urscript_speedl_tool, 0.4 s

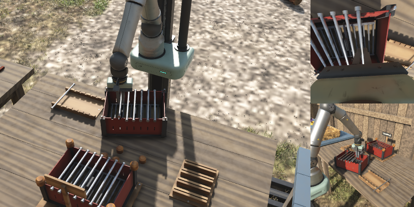R -126 1045 1135, 0 100 0, -100 0 -1, 8. Base. Camera 1189, 2 68 73, 100 -3 0

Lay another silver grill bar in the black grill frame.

speedl(in_tool([0.000, -0.001, 0.007, 0.00, 0.00, 0.00]), a=5)
rq_move(255)
set_base([0.000, 0.000, 0.000])
